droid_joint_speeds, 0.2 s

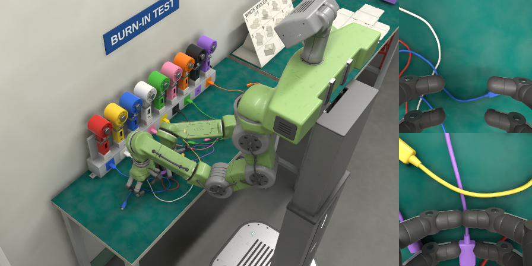R joints -44 24 21 44 143 108 39, 457 156 -2, 3 -3 -100, -88 48 -4, 0, tips 18 -8 128, 18 4 127, -18 15 130, -18 -13 131. L joints 22 -16 51 80 114 155 1, 426 339 110, 0 0 -100, 0 100 0, 38, tips 18 27 131, 18 -27 131, -18 -27 130, -18 27 130. Torso joints 753. Base. Camera -345 1065 1531, 40 -55 -73, -79 -61 3

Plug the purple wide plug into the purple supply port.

[0.00, 0.00, 0.00, 0.00, 0.00, 0.00, 0.00, 1.00, 0.000, 0.000, 0.000, 0.000, 0.000, 0.000, 0.000, 0.000, 0.000, 0.000, 0.000, 0.000, 0.00, 0.00, 0.00, 0.00, 0.00, 0.00, 0.00, 0.70, 0.000, 0.000, 0.000, 0.000, 0.000, 0.000, 0.000, 0.000, 0.000, 0.000, 0.000, 0.000, 0.000, 0.000, 0.000, 0.00]
